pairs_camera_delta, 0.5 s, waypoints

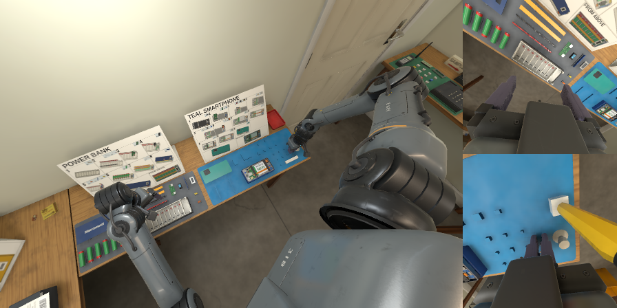R 345 -22 980, 0 41 91, 91 -37 17, 10. L -317 204 653, 0 41 91, 62 -72 32, 94. Base. Head -52 66. Camera 901, 0 -41 -91

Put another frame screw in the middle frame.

R: position x=-1 y=-1 z=-4 grip=-3 | base forward=+0 left=+0 turn_left=+0.0
